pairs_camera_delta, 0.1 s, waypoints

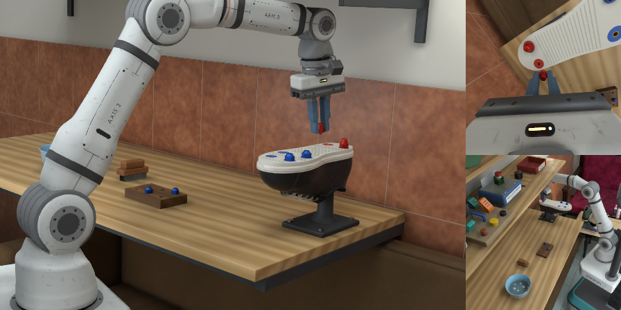R 191 -63 1588, 8 95 29, -90 20 -39, 16. Base. Camera 478, 4 -98 -21

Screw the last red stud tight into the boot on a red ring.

position x=+19 y=+12 z=-1 rotation rx=-5.2 ry=-9.0 rz=+5.1 grip=-16 | base forward=+1 left=+0 turn_left=+0.0
